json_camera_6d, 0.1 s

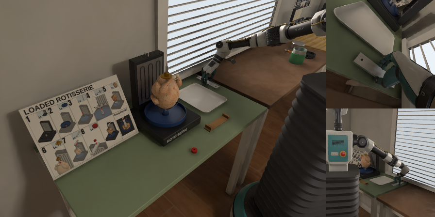R 292 -179 1545, -9 74 67, -78 36 -51, 30, tips 15 24 124, 23 70 125, 6 70 125, -10 40 61, -21 40 55. Base. Camera 1609, 1 -80 -60
{"arm": {"position": [0.292, -0.179, 1.545], "rotation": [0.614, 0.567, -0.549, -0.784, 0.360, -0.506], "gripper": 0.030, "thumb": [0.015, 0.024, 0.124], "index": [0.023, 0.070, 0.125], "middle": [0.006, 0.070, 0.125], "ring": [-0.010, 0.040, 0.061], "little": [-0.021, 0.040, 0.055]}, "base": [0.000, 0.000, 0.000]}

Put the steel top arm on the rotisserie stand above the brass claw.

{"arm": {"position": [0.291, -0.180, 1.546], "rotation": [0.614, 0.568, -0.548, -0.784, 0.361, -0.504], "gripper": 0.015, "thumb": [0.017, 0.052, 0.115], "index": [0.022, 0.054, 0.121], "middle": [0.005, 0.056, 0.120], "ring": [-0.010, 0.040, 0.058], "little": [-0.021, 0.040, 0.053]}, "base": [0.000, 0.000, 0.000]}
